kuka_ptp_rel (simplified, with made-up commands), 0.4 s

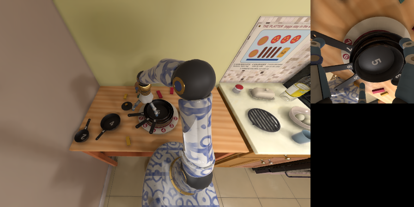R joints -19 23 11 106 -6 51 109, 447 208 120, 1 0 -100, 25 -97 0, 142, tips 0 -96 138, 83 48 138, -82 47 138. Torso joints 569. Base. Head 0 52. Camera 16 151 707, 62 0 -78, 0 -100 0

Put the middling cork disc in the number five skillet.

PTP_REL {A1 0.12, A2 -0.07, A3 0.00, A4 0.08, A5 0.07, A6 -0.04, A7 -0.15}
SET_base({forward 0.0, left 76.3, turn_left -0.02})
